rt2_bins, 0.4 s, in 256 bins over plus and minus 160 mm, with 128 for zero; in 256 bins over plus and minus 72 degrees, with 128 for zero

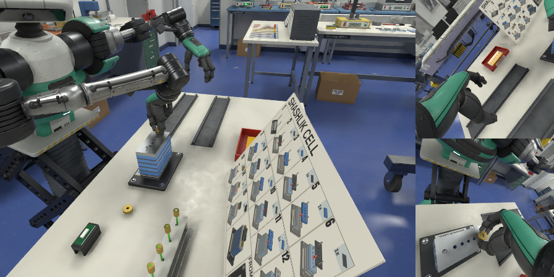R 416 22 122, 1 -1 -100, -79 62 -1, 17, tips 15 30 124, 24 63 126, 6 63 125, -10 40 62, -21 39 56. L 415 322 183, 0 -1 -100, -98 21 0, 77, tips 15 -1 124, 24 -93 125, 7 -93 126, -10 -40 66, -22 -39 59. Base. Camera 776 -516 496, -30 78 -54, 93 36 0

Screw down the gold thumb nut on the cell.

0 128 128 128 128 128 51 250 129 130 127 128 128 128 128 128 128 128 129 126 127 128 127 128 128 128 128 128 128 51 128 128 128 128 128 128 128 128 128 128 128 128 128 128 128 128 128 128
